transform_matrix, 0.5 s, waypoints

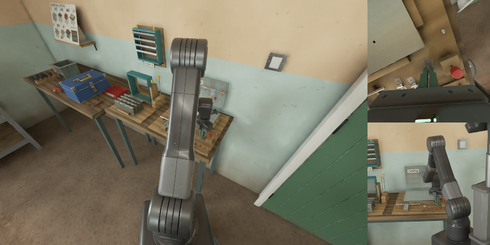R 520 -205 20, 0 0 -100, -87 -50 0, 3. Base. Camera -85 -12 698, 73 -10 -68, -13 -99 0
matrix: 0.496 -0.868 -0.002 0.520 -0.868 -0.496 0.000 -0.205 -0.001 0.002 -1.000 0.020; gripper: 0.003
base: 0.000 0.000 0.000

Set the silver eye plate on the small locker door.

matrix: 0.548 -0.837 -0.002 0.539 -0.837 -0.548 0.000 -0.214 -0.001 0.002 -1.000 0.059; gripper: 0.000
